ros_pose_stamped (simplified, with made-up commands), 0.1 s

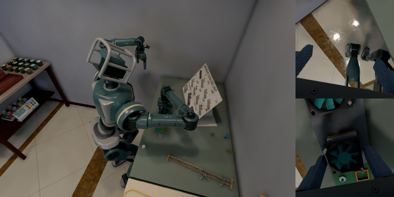R 360 -112 81, 0 -1 -100, 71 -71 0, 67. L 385 288 280, 0 0 -100, 0 -100 0, 110. Base. Camera -154 -761 1011, 35 63 -69, 86 -51 -2
right_pose: {position: {x: 0.3600, y: -0.1116, z: 0.0815}, orientation: {x: 0.924, y: 0.382, z: -0.003, w: 0.002}}
right_gripper: {position: 0.0673}
left_pose: {position: {x: 0.3849, y: 0.2880, z: 0.2799}, orientation: {x: -1.000, y: 0.000, z: -0.001, w: 0.000}}
left_gripper: {position: 0.1100}
base: {forward: 0.0000, left: 0.0000, turn_left: 0.000}

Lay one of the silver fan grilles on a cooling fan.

right_pose: {position: {x: 0.3600, y: -0.1116, z: 0.0944}, orientation: {x: 0.924, y: 0.382, z: -0.003, w: 0.002}}
left_pose: {position: {x: 0.3850, y: 0.2878, z: 0.2802}, orientation: {x: -1.000, y: 0.000, z: -0.001, w: 0.000}}
base: {forward: 0.0001, left: 0.0002, turn_left: 0.000}
